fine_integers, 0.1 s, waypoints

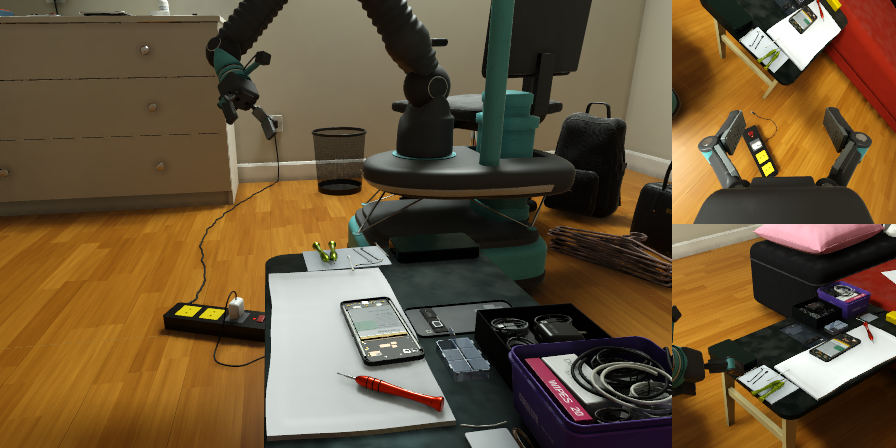R 514 280 212, -26 72 -64, 69 60 40, 96. Camera 478 1311 350, -12 -94 -32, -99 13 -2
51378,27978,21157,-8081,-23058,-8875,9599

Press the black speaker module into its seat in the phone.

48751,31178,19202,-5638,-25219,-7771,9600
